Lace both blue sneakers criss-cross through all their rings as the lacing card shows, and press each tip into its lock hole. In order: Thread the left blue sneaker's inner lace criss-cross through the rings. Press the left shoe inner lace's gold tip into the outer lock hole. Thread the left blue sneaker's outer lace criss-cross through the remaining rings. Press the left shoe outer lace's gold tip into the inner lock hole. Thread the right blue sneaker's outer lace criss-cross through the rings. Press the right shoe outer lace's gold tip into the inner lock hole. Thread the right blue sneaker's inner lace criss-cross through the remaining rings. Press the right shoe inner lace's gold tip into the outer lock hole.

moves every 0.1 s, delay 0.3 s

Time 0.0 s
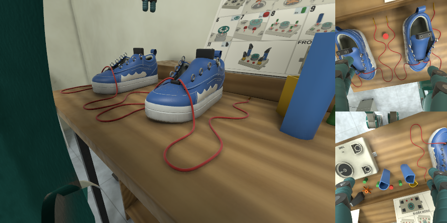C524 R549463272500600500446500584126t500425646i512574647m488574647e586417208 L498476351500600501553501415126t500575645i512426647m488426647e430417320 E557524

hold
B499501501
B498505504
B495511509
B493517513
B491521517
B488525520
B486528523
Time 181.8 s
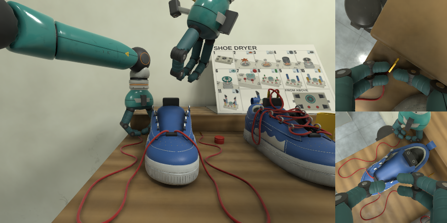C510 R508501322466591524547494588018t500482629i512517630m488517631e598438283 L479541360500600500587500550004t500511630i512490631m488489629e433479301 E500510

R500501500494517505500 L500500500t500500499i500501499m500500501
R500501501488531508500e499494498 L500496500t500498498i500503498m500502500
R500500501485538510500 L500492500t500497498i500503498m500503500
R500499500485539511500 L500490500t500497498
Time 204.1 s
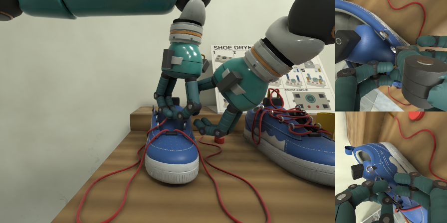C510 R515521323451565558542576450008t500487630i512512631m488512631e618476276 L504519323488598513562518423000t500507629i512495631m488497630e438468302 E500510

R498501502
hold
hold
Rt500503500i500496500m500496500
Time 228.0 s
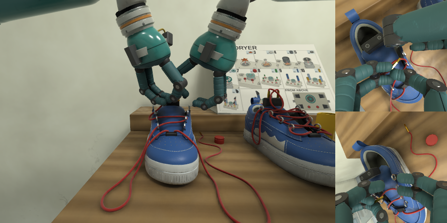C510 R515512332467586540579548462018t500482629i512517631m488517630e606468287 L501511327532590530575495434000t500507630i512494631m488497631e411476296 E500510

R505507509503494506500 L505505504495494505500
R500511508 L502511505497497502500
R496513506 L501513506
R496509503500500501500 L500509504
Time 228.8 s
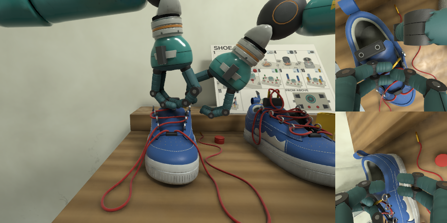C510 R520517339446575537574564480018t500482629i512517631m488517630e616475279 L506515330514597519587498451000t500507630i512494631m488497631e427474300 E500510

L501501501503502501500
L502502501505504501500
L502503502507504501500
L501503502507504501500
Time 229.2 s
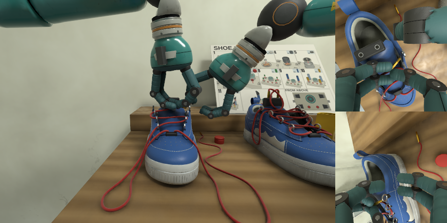C510 R520518340445575537574564480018t500482629i512517631m488517630e616475279 L506515330514597520587498450000t500507630i512494631m488497631e427474300 E500510

R498500498500498501500 L501502501
R496500496500497502500t500504500i500496500m500496500
R496499493500498501500i500495500m500495500 L503501501
R495497492t500504500i500495500 L507501502500499501500
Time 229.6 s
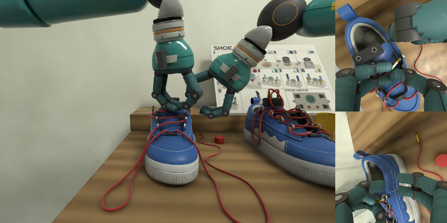C510 R520518340445575537574564480018t500482629i512517631m488517630e616475279 L506516330513595528584504445000t500507630i512494631m488497631e427474300 E500510

R495497493t500501500i500499500m500499500 L509500502499494503500
R496500496t500501499i500499499m500499499 L509500502498490504500
R496503498t500502500i500498500m500498500 L507501501498490504500
R496503499t500501499i500498499 L504501500499492503500
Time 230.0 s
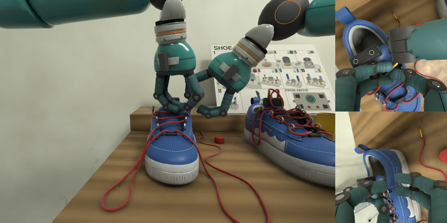C510 R518517337443574536574565482010t500486629i512513631m488513630e616475279 L508516331513595529584505445000t500506629i512494631m488497631e428474301 E500510

Rt500504498i500496499m500496499
R499501500t500501500i500499500m500499500 Lm500502499
Rt500503499i500498499m500498499 Lt500497498i500503498
Rt500499502i500501501m500501501 L501501500
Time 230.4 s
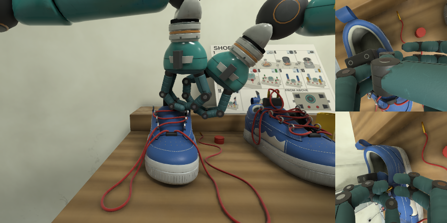C510 R516517336443574536574565482007t500487629i512511630m488511630e615476279 L510516331504596527590508458000t500506629i512494631m488497631e436472302 E500510

R500500500
R500498499
R499497498t500503501i500497501m500496501
Rt500505500i500495500m500495500
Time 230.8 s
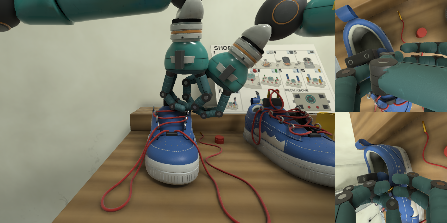C510 R516518336443574536574565482003t500489628i512509629m488509630e615476280 L511516331504596527590509458000t500506629i512494631m488497631e436472302 E500510

Rt500506499i500495500m500495500
Rt500501498i500500499m500499499
R500500499t500501498i500500499m500499498
Rt500501498i500499499m500498498
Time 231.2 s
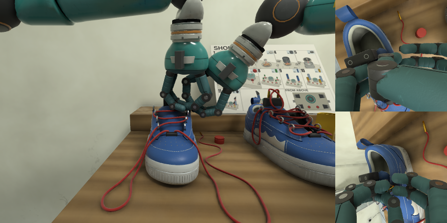C510 R515517335443574536574565482001t500490631i512508631m488508631e615476280 L511516331504596527590509458000t500506629i512494630m488497631e436472302 E500510

Ri500499499
hold
Rt500501500
Rm500499500 Lt500498499
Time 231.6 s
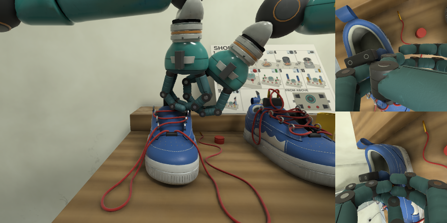C510 R515517335443574536574565482000t500493628i512506630m488506630e615476279 L511516331504596527590509458000t500505629i512494630m488497631e436472302 E500510

Ri500500501 Lt500500499i500501499m500500499
Lt500503500i500498500m500496500
Lt500506501i500496500m500493500
hold
Lt500506502i500496501
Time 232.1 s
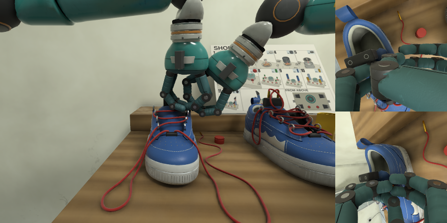C510 R515517335443574536574565482000t500493628i512506630m488506630e615476279 L511516331504596527590509458000t500506629i512494630m488497630e436472302 E500510

Lt500507502i500496501
Lt500507503i500496501
L501499499499500500500t500508503i500496501
Ri500499499m500498499 L499495497t500508504i500495501
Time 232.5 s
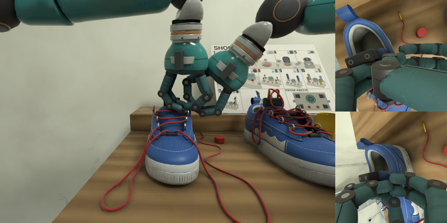C510 R516517335443574536574565482000t500493628i512506630m488506630e615475279 L510516331503596527590509458000t500507627i512492630m488491631e436472302 E500510

Rt500501499m500497499 L498492495500501500500t500512504i500492501m500496500
R500500500501502500500 L496493495504503500500t500510503i500495501
R500500500501504499500t500501500m500498500 L493495498507505500500t500501500i500498500
R500501500501506498500m500499500 L492498499510507500500t500497499i500501500
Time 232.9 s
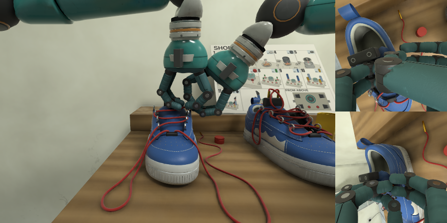C510 R516517335443574536574565482000t500493628i512505630m488506630e615475279 L510515331504596527590508458007t500513629i512488630m488490631e436472302 E500510

R500501499501507498500 L493500500513509500500
R501502499501507498500e498497502 L493501501514510500500t500498499
R501502500501508498500 L493501501514510501500
R501501500502508498500 L493501500513510501500
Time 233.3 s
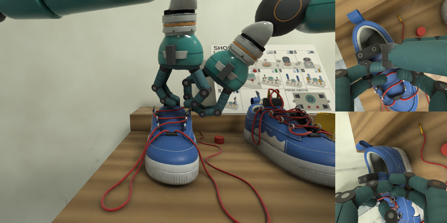C510 R516517335447575540574564478000t500494629i512505629m488506630e615475280 L507513330506592538586514452014t500517630i512485631m488486631e432470301 E500510

R501501500502508498500 L493501500513510500500
R501502500501508498500 L493502501514510500500
R501501500501507499500 L494501501513510500500
R500501500501504499500 L496500500508506500500
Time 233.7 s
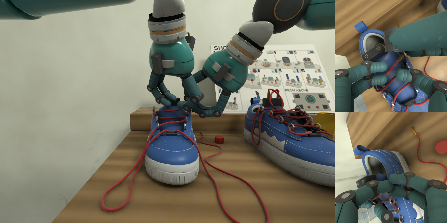C510 R517518335454575548572563471000t500494629i512505629m488506630e614475281 L505513330512583555578526443013t500516630i512486631m488486631e424471300 E500510

hold
R500500500 L500501500
hold
hold
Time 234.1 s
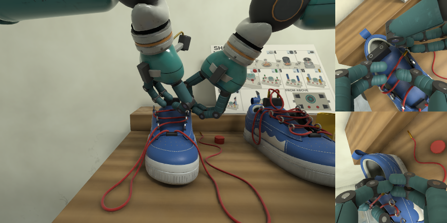C510 R517518335460575553571562466000t500494629i512505629m488506630e612476282 L503513331519573565571535439013t500516630i512486631m488486631e417472298 E500510

hold
R504501501t500502499i500499500m500498499
R508502502
R510502503
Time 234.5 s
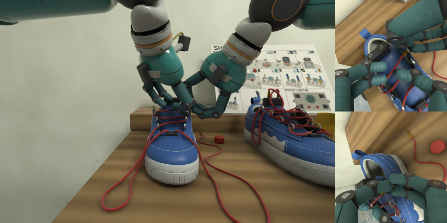C510 R517518335460575553571562466000t500494629i512505629m488506630e612476282 L503514331519573565572535440013t500516630i512486631m488486631e417472298 E500510

R509501503
R507500503
R505499502
R502499501
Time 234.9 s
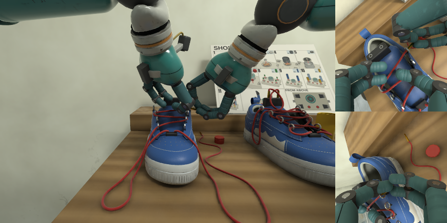C510 R520519336460575553571562466000t500494629i512505630m488505630e614475281 L503514331519574565572535440013t500516630i512486631m488486631e417472298 E500510

R501499500
hold
hold
R501500500
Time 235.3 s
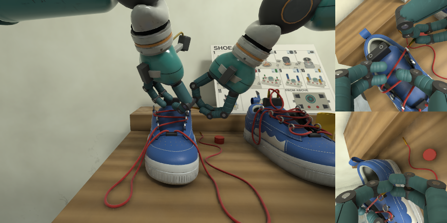C510 R522518337460575553571562466000t500494629i512505630m488505630e615475279 L503514331519573565572535440013t500516630i512486631m488486631e417472298 E500510

R502500500
R504500500
R506500500
R506500500
R506499499 L501499500
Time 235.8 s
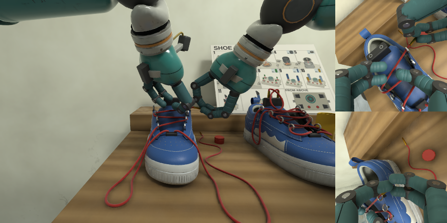C510 R523518337460575553571562466000t500494629i512505630m488505630e616475279 L503514331519573565572535440013t500516630i512486631m488486631e417472298 E500510

R504496497496502497500 L504497500497501498500
R503492496492505493500e489485510 L509495499495502496500
R501489495490506490500 L511493499494502494500
R500488493489506489500 L513492499493502493500
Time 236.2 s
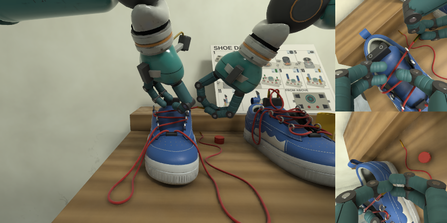C510 R525518336460576552571561465000t500494629i512505630m488505630e618474277 L503513331519574565572534439013t500516630i512486631m488486631e417472298 E500510

R500487493488506489500 L514492499492503493500
R500488494489506489500 L513493499493503494500
R500493496493504493500 L508495500496501496500
hold
